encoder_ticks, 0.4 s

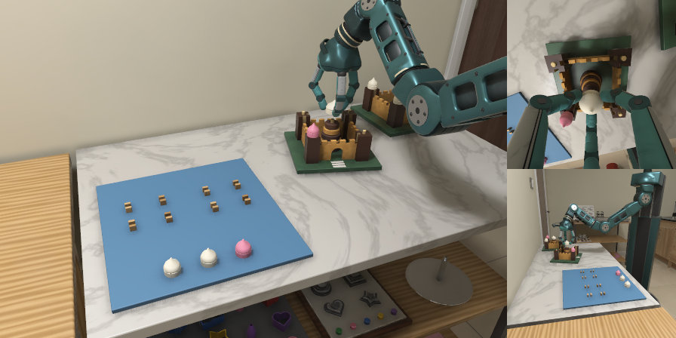R joints 50 48 78 26 -94 146, 479 -397 125, 0 0 -100, -99 10 0, 33, tips 0 -25 152, 21 12 152, -22 12 152. Torso joints 550. Base. Camera 283 528 514, 34 -78 -52, -92 -40 0
2615,2592,2936,2349,978,3704,33,0,-25,152,21,12,152,-22,12,152,550,0,0,2048

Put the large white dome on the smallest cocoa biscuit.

2614,2567,2938,2347,1008,3690,19,0,-19,150,14,7,149,-14,7,149,550,0,0,2048
